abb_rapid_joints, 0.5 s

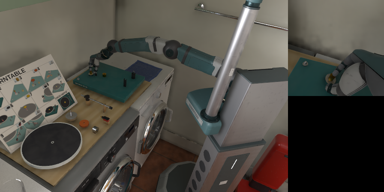R joints -51 73 35 31 27, 557 651 947, -14 26 -96, 87 49 1, 12, tips 15 27 124, 16 66 125, 6 43 74. Torso joints 670. Base. Camera -662 705 1678, 75 -26 -60, -26 -96 9
MoveAbsJ [-50.6,73.0,35.4,30.6,26.9], vmax, fine, tool0;
g_MoveTo 12.4;
Set_thumb [15.2,27.4,124.2];
Set_index [15.7,66.3,125.0];
Set_middle [6.3,43.4,74.1];
Set_torso [670.2];
Set_base [0.0,0.0,0.0];

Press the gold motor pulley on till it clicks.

MoveAbsJ [-51.0,80.9,22.9,37.3,22.7], vmax, fine, tool0;
g_MoveTo 13.0;
Set_thumb [15.4,27.6,124.3];
Set_index [15.6,65.9,125.0];
Set_middle [6.3,43.3,74.0];
Set_base [-0.1,0.0,0.0];
